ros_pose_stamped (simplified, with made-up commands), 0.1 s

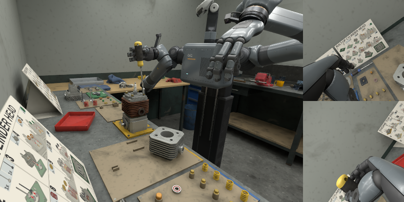R 534 -36 370, 64 77 0, 76 -63 -12, 25, tips 17 24 123, 25 66 125, 6 66 124, -14 64 120. L 539 371 327, 0 0 -100, -100 0 0, 96, tips 17 13 122, 29 -106 123, 6 -107 125, -18 -107 121. Base. Camera 976 585 379, -62 -73 -29, -77 64 4
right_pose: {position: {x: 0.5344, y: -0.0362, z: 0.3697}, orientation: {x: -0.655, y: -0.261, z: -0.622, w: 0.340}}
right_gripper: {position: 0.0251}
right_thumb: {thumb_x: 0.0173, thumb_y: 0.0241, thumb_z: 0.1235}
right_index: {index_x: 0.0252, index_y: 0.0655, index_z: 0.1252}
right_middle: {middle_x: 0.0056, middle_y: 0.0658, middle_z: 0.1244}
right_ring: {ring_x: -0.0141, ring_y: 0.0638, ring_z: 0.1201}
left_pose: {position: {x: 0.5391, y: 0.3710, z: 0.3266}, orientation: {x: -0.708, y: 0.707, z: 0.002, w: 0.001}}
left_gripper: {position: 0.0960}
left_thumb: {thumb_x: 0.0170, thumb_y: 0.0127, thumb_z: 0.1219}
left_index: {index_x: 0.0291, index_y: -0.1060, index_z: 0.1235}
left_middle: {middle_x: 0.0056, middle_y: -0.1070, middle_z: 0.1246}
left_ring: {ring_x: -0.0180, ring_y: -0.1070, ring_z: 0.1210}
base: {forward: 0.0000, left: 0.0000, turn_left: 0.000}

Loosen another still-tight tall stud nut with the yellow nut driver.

right_pose: {position: {x: 0.5233, y: -0.0254, z: 0.3685}, orientation: {x: -0.643, y: -0.290, z: -0.637, w: 0.313}}
right_gripper: {position: 0.0105}
right_thumb: {thumb_x: 0.0242, thumb_y: 0.0708, thumb_z: 0.1005}
right_index: {index_x: 0.0232, index_y: 0.0373, index_z: 0.1131}
right_middle: {middle_x: 0.0056, middle_y: 0.0534, middle_z: 0.1202}
right_ring: {ring_x: -0.0141, ring_y: 0.0583, ring_z: 0.1186}
left_pose: {position: {x: 0.5396, y: 0.3711, z: 0.3262}, orientation: {x: -0.708, y: 0.707, z: 0.002, w: 0.001}}
left_thumb: {thumb_x: 0.0168, thumb_y: 0.0126, thumb_z: 0.1220}
left_middle: {middle_x: 0.0056, middle_y: -0.1069, middle_z: 0.1246}
